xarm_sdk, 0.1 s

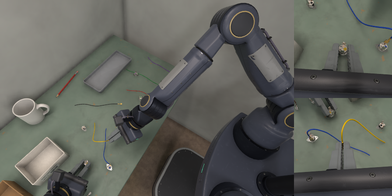R 523 162 930, 39 56 -73, 88 -45 13, 2. L 557 286 878, 17 -75 -64, -98 -22 0, 15. Camera 359 269 1548, 21 -47 -86, -84 -53 8
right.set_servo_cartesian([522.8, 162.5, 930.0, 170.1, -42.4, 69.7])
right.set_gripper_position(16)
left.set_servo_cartesian([557.3, 286.1, 878.1, -179.7, -50.5, -77.6])
left.set_gripper_position(115)

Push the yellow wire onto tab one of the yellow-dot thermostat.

right.set_servo_cartesian([537.4, 189.1, 923.0, 173.9, -53.1, 78.2])
right.set_gripper_position(0)
left.set_servo_cartesian([555.7, 287.7, 867.5, -180.2, -50.4, -80.1])
left.set_gripper_position(0)
